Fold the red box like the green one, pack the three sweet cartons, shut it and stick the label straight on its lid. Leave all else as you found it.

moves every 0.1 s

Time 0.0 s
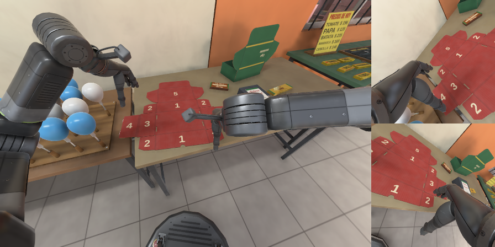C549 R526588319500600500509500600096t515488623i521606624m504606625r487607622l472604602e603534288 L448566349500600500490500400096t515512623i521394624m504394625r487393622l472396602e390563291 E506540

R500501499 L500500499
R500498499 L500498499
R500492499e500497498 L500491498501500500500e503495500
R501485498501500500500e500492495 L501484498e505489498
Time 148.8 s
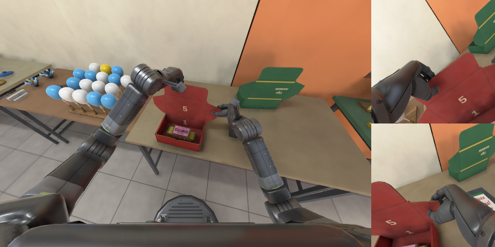C551 R538611364436558551563500578016t515533624i521563625m504565625r488564622l472566610e584625259 L493584376517591539465542416016t516467624i521437625m504435625r488436622l472434609e424597300 E500550

Rt500506499i500497500m500499500r500496500l500496500 Lt500492498i500504499m500502500r500504500l500504500
Rt500499501i500499500m500498500r500497500l500497500 Lt500498500i500504500m500504500r500505500l500506500
Rt500501501i500496500m500495500r500494499l500494500 Lt500499501i500504500m500504500r500505500l500506500
Rt499501501r500494499l500494500 Lm500504501r500506500l501506500
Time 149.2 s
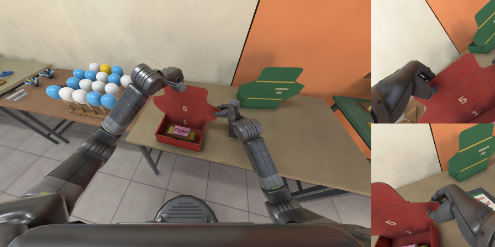C551 R538611364436558551563500578013t515534624i521560625m504562625r487560622l472561610e584625259 L493584376517591539465542416009t515465624i521442625m504439625r488441622l472440609e424597300 E500550

Rt500504500i500496500m500495500r500499500l500494500 Lt500499501i500504500m500504500r500505500l501506500
Rt500505500i500496500m500495500r500501500l500494499 Lt500496500i500504500m500505500r500506500l500506500
Rt500499500i500496500m500495500l500495499 Lt500495500i500504500m500505500r500505500
Rt500499500i500496500m500495500 Lt500497500i500504500m500505500
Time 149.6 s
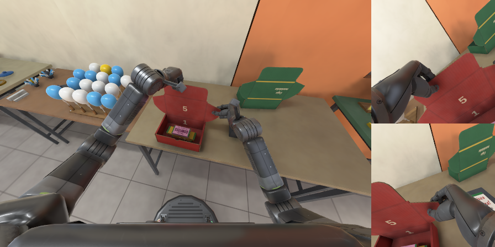C551 R538611364436557551563500578005t515536625i521555625m504557626r487561622l472554609e584625259 L493584376517591539465542416003t515463625i521445626m504445626r488448622l472446610e424597301 E500550

Ri500496500m500495500 Lt500501500i500499500m500505500
Ri500495500m500497500 Lt500492497i500503498m500501499r500502499l501502499
Rt501508498i499498499m500498499r500499499l500499500 Lt501483494i499507497m500502498
Rt501514496i499496498m500497498r500498499 Lt502476490i499511496m500503497
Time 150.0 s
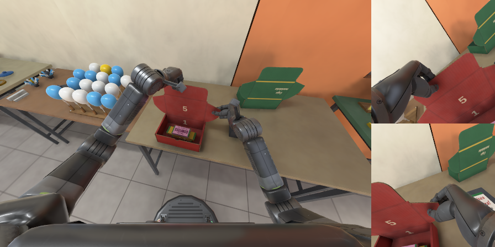C551 R538611364436558551563500578001t515537624i521552625m504555626r487560621l472553609e584625259 L493584376517591538465542416000t515461624i521446625m504447625r488449622l472447609e424597301 E500550

R499501499t501512496 L499501498502499500500i499511496m500504498r500503498
R497501494500505500500t501512496i500495498m500496498e492504496 L496503493507499497500r501504498
R494501488500511500500t501513495i500494497m501495497e479509491 L493505488512499495500i499512495
R491501486500514500500t502515494i500493496m501494496e471511490 L492507484515500493500
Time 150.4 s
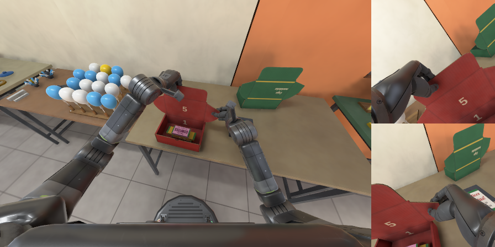C551 R537611361442557558570500571000t515539624i521551624m504555625r487560621l472552609e580627257 L492584373521585549467553422000t515460624i520446625m504447625r488449622l472446609e421602296 E500550

R491500487500514500500t502517493i499492496r501498499e476508494 L492510484516500493500
R494500492500509500500t502519492m500493496r501497499e487504498 L494513484517499493500
L494517485516499492500
R499501501t503518493m500492497 L495522485516499492500
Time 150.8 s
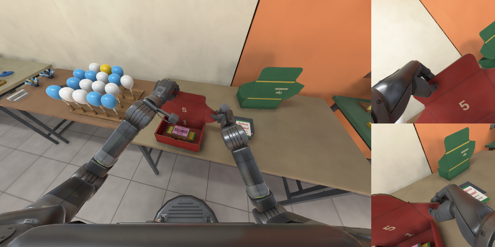C551 R536611358448557563577500563000t514540623i520551624m504556625r488561622l472552609e574629255 L490586366529567569474575439000t515459623i520445625m504447625r488448622l472445610e416613280 E500550

L495527486515499493500t502485494i500509496m501504498r500503498
L496533487511499495500t500496499i500504499m500502499r500502499l500501500
L497535490506500496500t500502501i500500499m500500499r501500500l500499500
Rt504518493i500490496m501491496l500499500 L498525495t500503500i500499500m500499500r501499500l499496500
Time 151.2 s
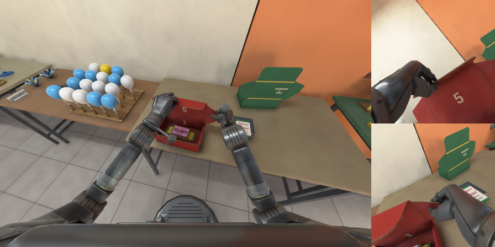C551 R536611358448558563577500563000t514540623i520552624m504555626r488560621l472552609e574629256 L488595361533553578479585451002t515461624i520444625m504445625r488446622l472446609e418624261 E500550

L499511500498499500500t500500499i499500500m500501500r500501500l500498500
L500504501497499501500t500500499i499500500m500501500r500500499l500498500
L500502501496500501500t500502500i500498500m500498500r500498500l500496500
L500500502494500501500t500508501i501492500m500492500r500492500l500491500
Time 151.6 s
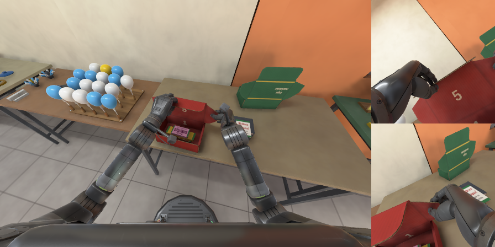C551 R536611358448558563577500563000t515540623i522551624m504555625r488560621l472551609e574629255 L488596361532556576478583448006t515463624i520442625m504442625r488444622l472441609e418624260 E500550

L500497502493500502500t500505501i501495500m500495500r500494499l500494500
L500495502493500503500t500508500i501491499m500491499r500488499l500492500
L500493501492500503500t500503500i501496499m501495499r500492499l500497500
L500489500492500503500t500507500i501491499m501491499r500491500l500493500
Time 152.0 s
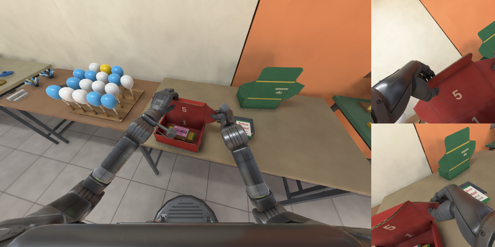C551 R535611358448557563577500563000t515539624i522551624m504555625r488560621l472551609e574629255 L488593361529566570475576439024t515471624i521432625m504432624r488432621l472433609e415620268 E500550

L500485500492500504500t500504500i501495500m501494500r500498500l500496500
L500482500492500504500t500507500i501492500m500494500r500497500l500493500
L501479503491500504500i500497500m500499501r500498500
L504474514488500505500t500506500i499499501m499498501r500496500l500494500
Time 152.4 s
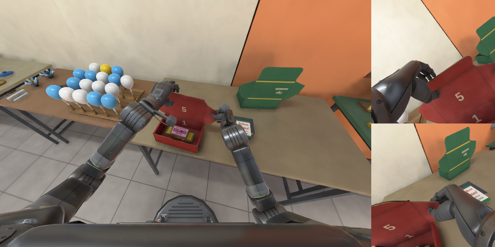C551 R535611358448557563577500563000t515539624i522551624m504555625r488560621l472551609e574629256 L488585362525576560471565430037t515477624i522424625m504426625r488428621l473426609e415613280 E500550

L507469526485500506500t500505501i499500501r500496500l500496500
L510465531484501507500t500505500i500499500m500497500r500495500l500496500
L510466529485500507500i500499500
L506478518490500504500i500499500
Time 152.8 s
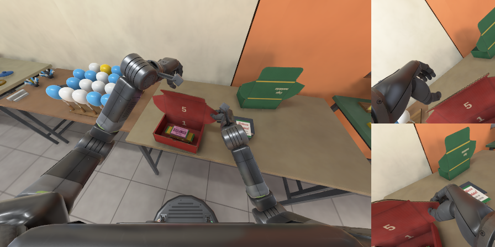C551 R535611358448557563577500563000t515539624i522551624m504555625r488559621l472551609e574629255 L491571373517589541466545417044t515483624i521424625m504423625r488423621l473421609e424594302 E500550

hold
L499500500
Rt504519492i498491496r500497499
L500502501500500500500t500503500i500497500m500497500r500498500l500497500
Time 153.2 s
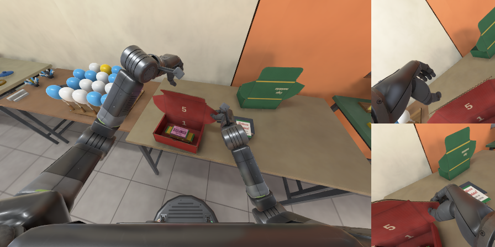C551 R535611358448557563577500563000t515539624i521552624m504555625r488559621l472551609e574629255 L492570374517590540465543417045t515483624i521423625m504423625r488422621l473421609e425591305 E500550

L498511509496503502500
L496520516491505505500r500498500
L493527511488504506500t500503500i500497500m500497500r500497500l500497500
L492532499487502506500i500498500m500498500
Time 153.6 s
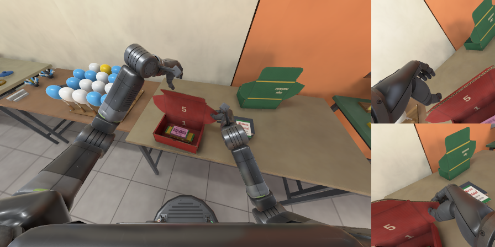C551 R535611358448557563577500563000t515540624i520552624m504555625r488559621l472551609e574629255 L489580378513596526458529414052t514487624i521419625m504419625r488419621l473417609e425589306 E500550

L491534490488500505500e493504496
L493535487491500505500t501499500r500502500l500502500
L495535489493500504500t501495500i500503500m500501500
L498533494496500502500t501491500i500505500m500503500r500504500l500505500
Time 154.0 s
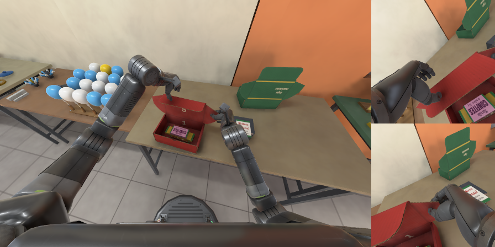C551 R535611358448557563577500564000t515539624i520551624m504555625r488560621l472551609e574629255 L486593373507599513457515411048t515483624i521420625m504419625r488420621l473418610e423592304 E500550

L500530498498500501500t501485498i500509499m500505499
L500525500t501485497i500509499m500506499r500505500l500505500
L500520502t502483496i500510498m500507499
L501516503501500499500t502485496i499510498m500506499r500506500l500505500
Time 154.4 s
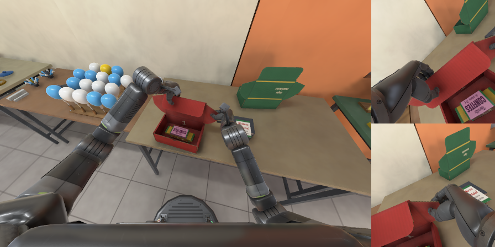C551 R535611358448557563577500563000t515540623i520552624m504555625r488559621l472551609e574629256 L486602373506599512457514411027t515469622i521428624m504427624r488425621l473424609e422596300 E500550

L501513502502500499500t502489498i499508499
L501511502t502493499i500508499m500504500r500505500l500505500
L501510502502500499500t502494499i500508499r500505500l500505500
L501510503t501493498i500509498m500504500r500505500l500505500
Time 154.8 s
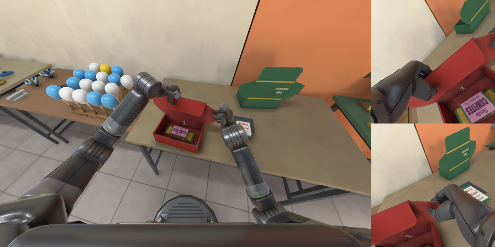C551 R535611358448557563577500563000t515540623i520552624m504555625r488559621l472551609e574629256 L487605374507599515457516411015t515462621i521433624m504431624r488432621l473430610e422599299 E500550

Rt505518493r500496498 L501509503t501493498i500509498m500504499l500504500
L501509503t501493498i500509498m500504499r500503500l500503500
L501508502501500500500t501494499m500503500l500503500
L501508502t501495499i500508498m500503500r500502500
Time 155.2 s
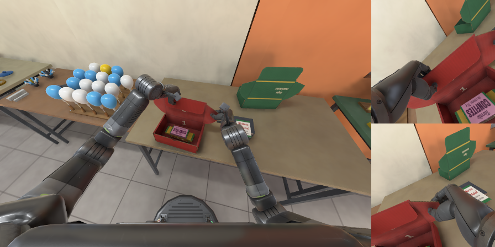C551 R535611358448557563577500563000t515539624i520552624m504554625r488559621l472551609e574629255 L487607375508598516457517411005t516457619i521437623m504436623r488436621l473434610e422599298 E500550

L501508503t500495499r500502500l500502500
L501508503i500509498m500503500r500503500l500502500
Rt503518492i500491496r500499499 L501509503t500495499
L500509503l500502500
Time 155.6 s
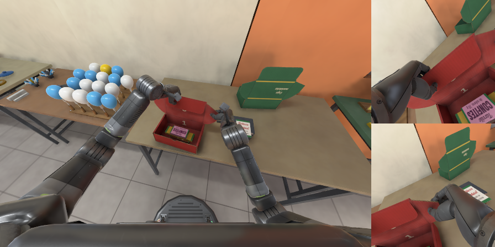C551 R535611359448557563577500563000t516540623i520552625m504554625r488558620l472551609e574629256 L487608377508598516457518411004t516456619i521437624m504438624r488438621l473436610e423600298 E500550

L497508502t500494499i499510498m500502500r500501500
L493505501t499495499
L489504501t499497499i499509497m500502499
L487503501t498499500i500507498m500502499
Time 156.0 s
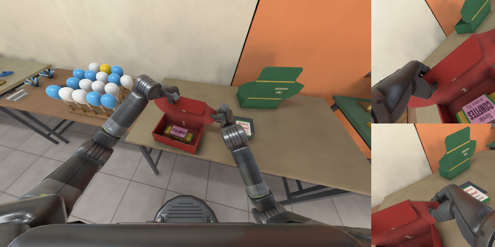C551 R535611358448557563577500564000t516539623i521552624m504554625r487559620l472551609e573629256 L485608377508598516457518412004t518456620i521437625m504438624r488439621l473437610e421599298 E500550

L486501501t499500500i500502499m500501500
L487498501i500499500m500499500r500499500l500499500
L488496501t499500499i500498500m500498500r500498500l500498500
L487495501t499498499i500501500m500500499r500499500l500499500
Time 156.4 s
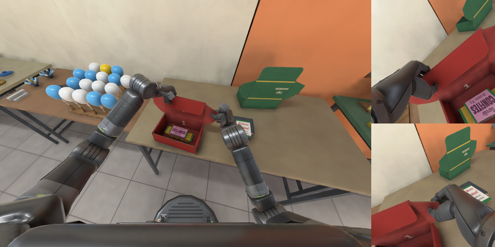C551 R535611358448557563577500564000t515539623i521551624m504554625r487559620l472551609e574629255 L481607377508599515457517411010t518459621i522433625m504435625r488436622l473436610e419599297 E500550

L483495502t499499499i500502499m500501499l500499500
L477495504500499499500t499501499i500500499m500499499r500498500l500497500
L469495509499497496500t498512501i499494499m500493500r500491499l500491500
Rt503519493i500493497m500493496r500498499 L465496513497496492500t497512503i499497500m500496501r500493499l500494500
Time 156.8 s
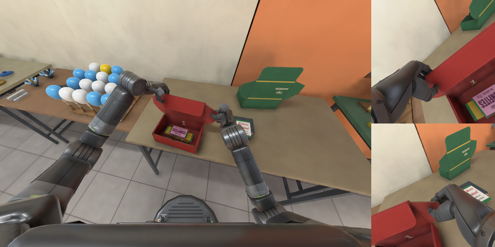C551 R535611358448557563577500564000t515539623i521551624m504554625r487559620l472551609e574629255 L470605379511598514460517410022t517466621i521429625m504430624r488431621l473430610e414598295 E500550

L470498513496494488500t497517503i499495500m500494501r500493500l500494500
L480499511495493485500t499510502i500498500m500498500r500498500
L485501510495492484500t500505501i500500501m500499500l499498500
L487501509495492484500m500502500r500501500
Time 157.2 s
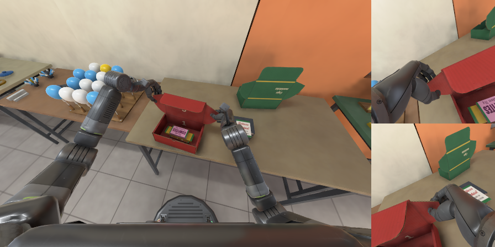C551 R535611358448557563577500564000t515540624i522552624m504555625r487560620l472551609e574629255 L462605384532594509473518405036t515478624i521427626m504428625r488427621l473426610e411598293 E500550

L489503507494492484500t500496500i500501500m500501500
L491505505494492484500t501492499i500502499m500502500r500501500l500501500
L494506503495493484500t500500501m500501500
L494507502495493484500t500502500i500499500m500499500r500501500
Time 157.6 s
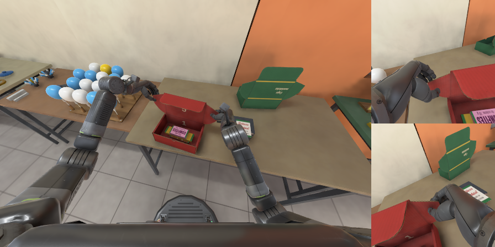C551 R535611358448557563577500564000t515540624i522552624m504555625r487560620l472551609e574629255 L459606386553585506488515402030t515475624i521429625m504429625r488428621l473427610e411601291 E500550

L495508501494492484500i500501500m500500501
L496508500494492484500t500501500m500501500
L496508500494492484500m500501500
L496509501494493485500
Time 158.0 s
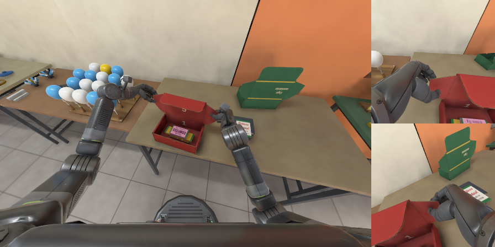C551 R535611358448557563577500564000t515540624i522552624m504555625r487560620l472551609e574629255 L458609386571570506502507400032t515477624i521430625m504430625r488429621l473427610e413606287 E500550

L496509500494493484500
L496508500495493485500
L498506500497495491500
L500502500
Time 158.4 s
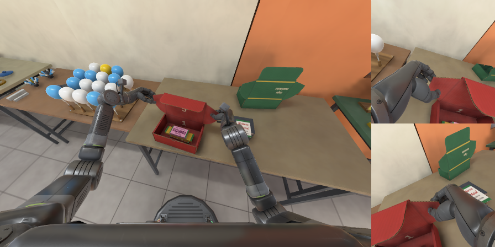C551 R535611358448557563577500564000t515540624i522552624m504555625r487560620l472551609e574629255 L457611387582557509511500401032t515477624i521430625m504430625r488429621l473427610e415609284 E500550

hold
hold
L502501500500501500500r500503500l500503500
L504501500t500495499i500501500m500502500r500505500l500505500
L506500500500501500500t500498500r500501500l500501500
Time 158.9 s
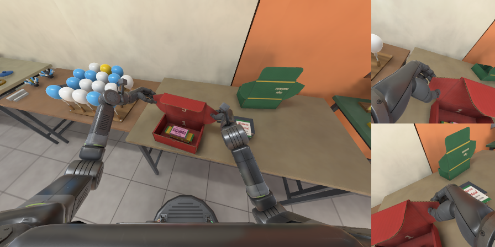C551 R535611358448557563577500563000t515540624i522552624m504555625r487560620l472551609e574629255 L458611387582557508510500401029t515474624i521430625m504431625r488432621l473430610e415609284 E500550

L506500500500501500500t500496500i500503500m500505500r500504500l500505500
L506501500500502500500t500497500i500503500m500505500r500504500
L505501499t500496500i500503500m500505500
L503501499i500503500
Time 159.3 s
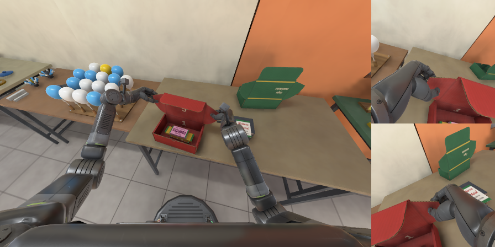C551 R535611358448557563577500563000t515540624i522552624m504555625r487560620l472551609e574629255 L460610387582557507508500400021t515471624i521434625m504436625r488436621l473434610e416609285 E500550

Li500503500m500501500
L501501500t500497499i500501500m500501499r500504500l500504500
Lt501490497i500504499m500504499r500505500
Lt502482494i500508498m500506498l500504499
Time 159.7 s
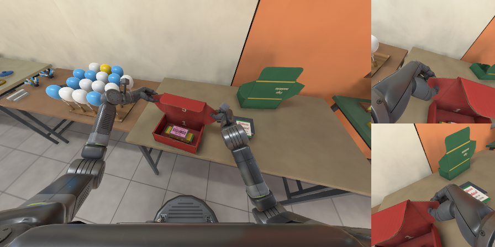C551 R535611358448557563577500564000t515540624i522552624m504555625r487560620l472551609e574629255 L460611387582557507508500400010t516464622i521437624m504439624r488439622l473438610e416609285 E500550

Lt502481493i500509497m500506498
Li500507498r500503499
Lt501489496i500504499m500504499l500501500
L499501499r500505498l500502500
